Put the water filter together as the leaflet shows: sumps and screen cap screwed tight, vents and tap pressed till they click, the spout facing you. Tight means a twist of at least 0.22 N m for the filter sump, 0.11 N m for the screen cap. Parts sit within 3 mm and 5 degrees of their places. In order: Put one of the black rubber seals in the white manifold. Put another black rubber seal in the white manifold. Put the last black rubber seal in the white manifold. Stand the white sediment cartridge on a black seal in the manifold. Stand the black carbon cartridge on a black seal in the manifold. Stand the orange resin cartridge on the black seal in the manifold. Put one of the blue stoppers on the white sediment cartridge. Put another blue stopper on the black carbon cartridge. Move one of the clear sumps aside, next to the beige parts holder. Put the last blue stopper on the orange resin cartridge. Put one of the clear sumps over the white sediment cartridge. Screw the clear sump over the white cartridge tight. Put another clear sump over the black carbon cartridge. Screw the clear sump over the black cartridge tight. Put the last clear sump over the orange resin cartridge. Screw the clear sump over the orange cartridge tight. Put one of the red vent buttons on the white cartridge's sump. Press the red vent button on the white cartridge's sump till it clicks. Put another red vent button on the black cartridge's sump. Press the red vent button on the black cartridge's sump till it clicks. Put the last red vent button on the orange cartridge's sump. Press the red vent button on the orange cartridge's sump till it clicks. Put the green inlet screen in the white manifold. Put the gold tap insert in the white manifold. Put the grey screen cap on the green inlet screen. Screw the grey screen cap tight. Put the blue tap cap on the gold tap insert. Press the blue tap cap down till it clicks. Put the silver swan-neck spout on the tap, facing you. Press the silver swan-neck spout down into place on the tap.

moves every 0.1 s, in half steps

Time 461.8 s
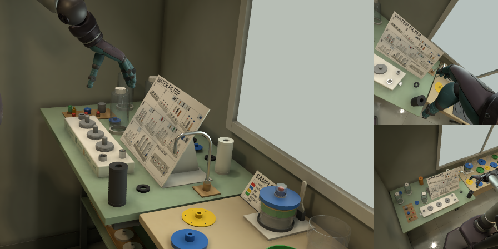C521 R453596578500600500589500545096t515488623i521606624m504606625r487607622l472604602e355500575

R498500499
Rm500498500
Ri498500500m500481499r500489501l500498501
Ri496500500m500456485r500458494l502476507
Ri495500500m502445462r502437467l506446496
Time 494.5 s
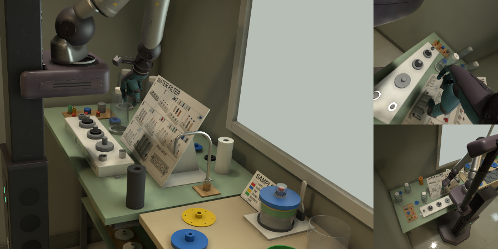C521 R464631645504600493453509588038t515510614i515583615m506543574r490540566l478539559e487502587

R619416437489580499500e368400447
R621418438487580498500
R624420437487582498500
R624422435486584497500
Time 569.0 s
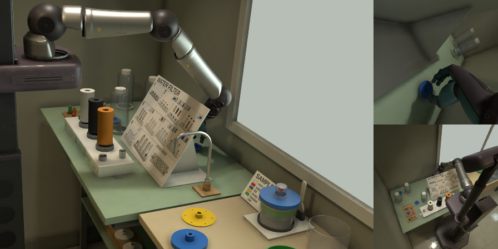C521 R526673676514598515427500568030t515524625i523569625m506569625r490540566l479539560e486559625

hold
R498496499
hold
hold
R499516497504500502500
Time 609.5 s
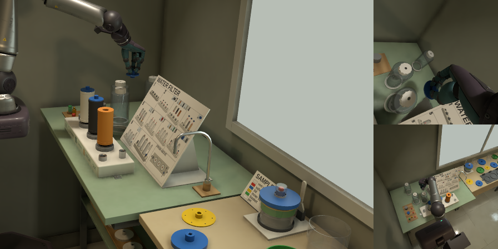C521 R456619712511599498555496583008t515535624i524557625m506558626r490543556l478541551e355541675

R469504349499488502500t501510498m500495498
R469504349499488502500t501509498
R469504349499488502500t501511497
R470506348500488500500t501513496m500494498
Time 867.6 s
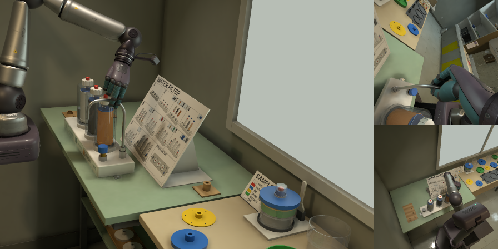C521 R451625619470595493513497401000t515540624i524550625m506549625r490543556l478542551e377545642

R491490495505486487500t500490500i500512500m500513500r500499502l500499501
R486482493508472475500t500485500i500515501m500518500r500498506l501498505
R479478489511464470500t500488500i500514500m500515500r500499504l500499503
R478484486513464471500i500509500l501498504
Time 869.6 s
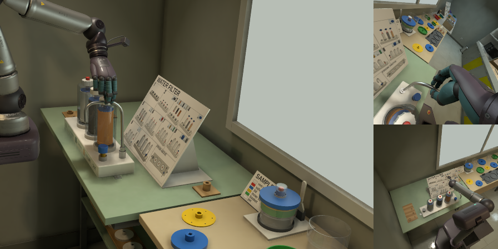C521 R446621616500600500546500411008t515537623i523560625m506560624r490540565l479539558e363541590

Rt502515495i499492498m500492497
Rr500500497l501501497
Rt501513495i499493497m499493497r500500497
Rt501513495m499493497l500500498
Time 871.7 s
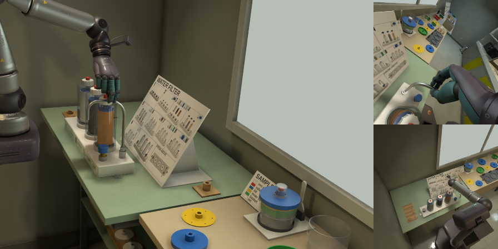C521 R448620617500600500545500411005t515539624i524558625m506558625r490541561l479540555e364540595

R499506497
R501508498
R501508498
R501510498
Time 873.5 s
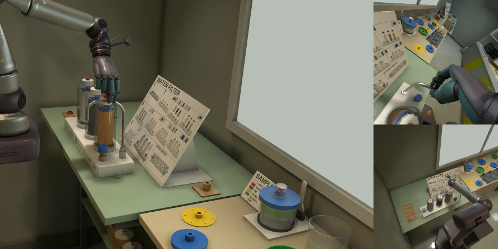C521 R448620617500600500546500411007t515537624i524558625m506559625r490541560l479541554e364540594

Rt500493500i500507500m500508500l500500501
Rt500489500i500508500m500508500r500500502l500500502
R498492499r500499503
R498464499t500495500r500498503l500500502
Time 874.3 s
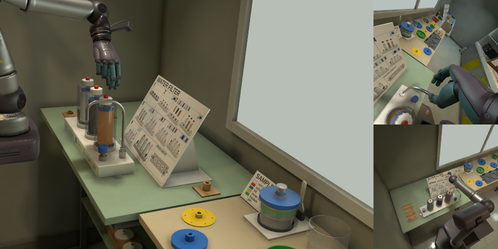C521 R448606617500600500545500411026t515526624i524567625m506567625r490540565l478541558e362541591

R500422500l501499502e487500503
R498448499e490500506
Rl500499501e492500507
hold
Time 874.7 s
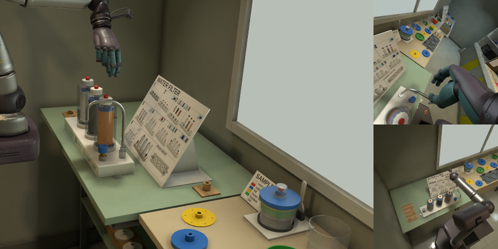C521 R448597617500600500545500411026t515526624i524567625m506567625r490540566l479539560e360541591

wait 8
R500500500
R502500501
hold
hold
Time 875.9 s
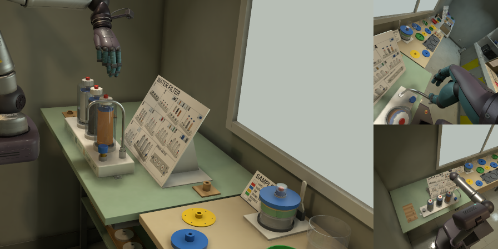C521 R449598617500600500545500411026t515526624i524567625m506567625r490540566l478539560e360541592

hold
hold
hold
hold
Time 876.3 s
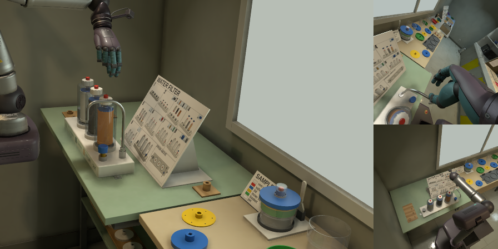C521 R449597617500600500545500411026t515526624i524567625m506567625r490540566l478539560e360541592

hold
hold
hold
hold
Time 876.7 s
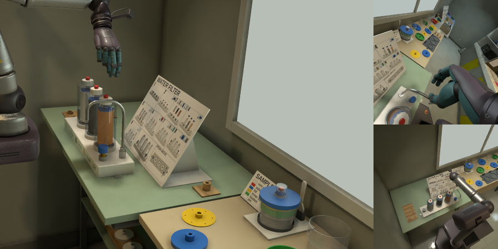C521 R449598617500600500545500411026t515526624i524567625m506567625r490540566l478539560e360541592

done
